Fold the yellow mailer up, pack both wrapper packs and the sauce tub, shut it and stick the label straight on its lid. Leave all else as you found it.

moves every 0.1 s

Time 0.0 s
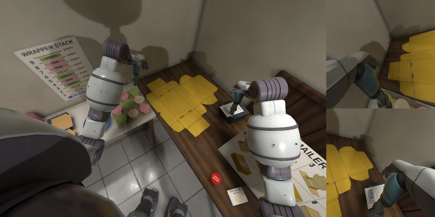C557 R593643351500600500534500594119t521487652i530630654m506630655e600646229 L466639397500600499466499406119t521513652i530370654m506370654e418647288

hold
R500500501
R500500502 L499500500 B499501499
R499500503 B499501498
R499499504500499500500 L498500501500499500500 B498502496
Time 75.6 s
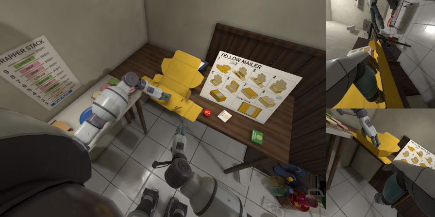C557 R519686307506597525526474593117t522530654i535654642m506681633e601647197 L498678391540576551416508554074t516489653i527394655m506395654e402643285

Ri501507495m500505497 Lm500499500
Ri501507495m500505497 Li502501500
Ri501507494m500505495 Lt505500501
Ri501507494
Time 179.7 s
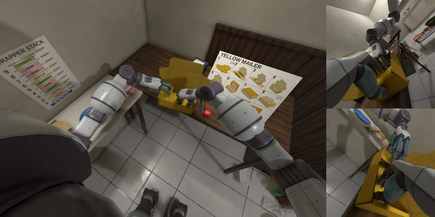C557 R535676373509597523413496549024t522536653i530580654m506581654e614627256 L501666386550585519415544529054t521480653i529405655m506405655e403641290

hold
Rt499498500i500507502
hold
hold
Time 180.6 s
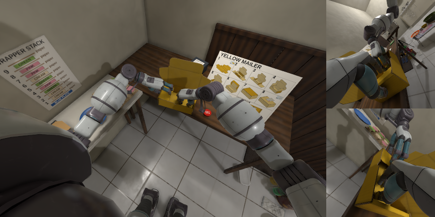C557 R535676373508597523413496549024t521535654i530579655m506581654e615627256 L502665386546586520413540528054t522480654i529405655m506405655e403641291

hold
Rt500501500i501509502 Lt500498500
hold
Ri501510501 L500502499500500503500t500499500i500503500m500504500
L500504495500499509500t500496499m500502499
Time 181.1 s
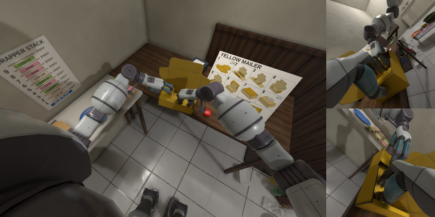C557 R535676373508597523413496549025t521535653i530580655m506581654e615627255 L502666386545587520412539528053t521479654i529406655m506405655e402641291

L501507492500499514500t501484498i500509499m500505499
L502508493500499516500t502472494i500516497m500507498
L502509497500501517500t503470493i500517496m500509498
L504509499500502516500t505480495i500507498m500504499
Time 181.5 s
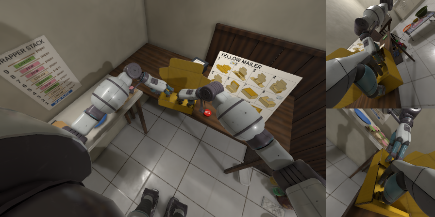C557 R535676373509597523413497549025t521535653i530581654m506581654e615627256 L501668384526594522406520528031t518468652i529421652m506413653e399637295

L505510500499503515500t506485497i500501500m500504500
L506513500498503514500t506495500i500494502m500500501
L506513500497503511500t505501501i500492502m500498501
L505509500t504502501i500493502m500496501
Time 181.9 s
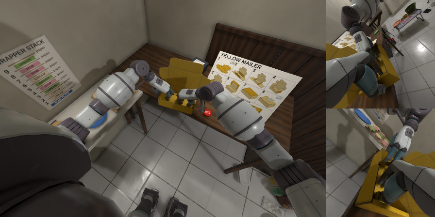C557 R535676373509597523413497549025t521535653i530581654m506581654e614627256 L501672384508598520405502531032t521468652i529417653m506415653e401634303

Ri501509503 Lt502501500
Rt500499500
Lt500499500i500499500
L501502502t500497500i500501500
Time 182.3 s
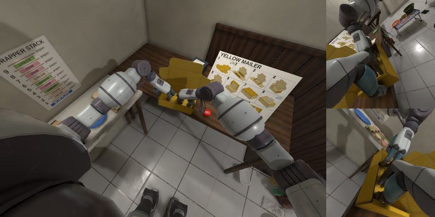C557 R535676373508597523413496549025t521535653i530580655m506581654e615627256 L501672383507598519405501532039t522472653i529413654m506412654e402634303

L500503504498499501500t501488498i500506498m500503499
L499504505496498501500t502477495i500513497m500506499
L498505506t502472492i500517496m500508498
L498505506i500512497
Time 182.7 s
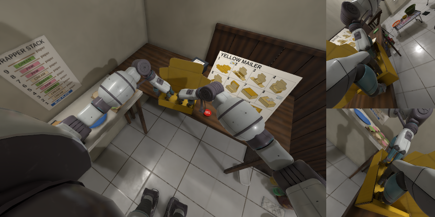C557 R535676373508597523413496549025t521535653i530580655m506581654e615627256 L500673385506599516405501530022t523463652i529423652m506418653e403633304

L499505505t501475492i500510497m500507498
Rt500501500i501511502 L500505505i500508498m500506499
L500505505
Ri501511502 L501505506t500480494i500511497m500504500
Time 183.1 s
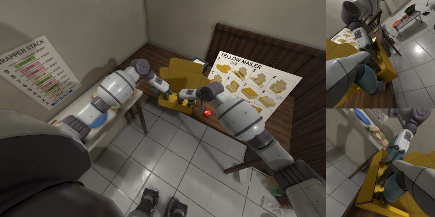C557 R535676374508597523413496549025t521535653i530580655m506581654e615627256 L499674386506599516405501530012t523457650i530426652m506424652e402633305

L501505505t500479493i500512496m500505499
Lm500505499
Lt500479493i499512496m500506498
Rt500499500 Li499511497
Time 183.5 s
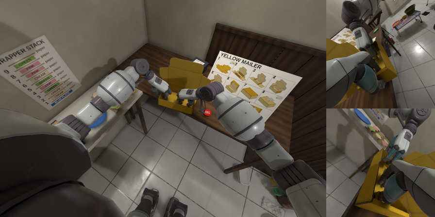C557 R535676373509597523413496549024t521536653i530580655m506581654e615627256 L498674386506599516405501530005t524454650i530430651m506427651e402633305

L503505503t499480493m500505499
Li500510497
hold
Lm501505498
Ri501511502
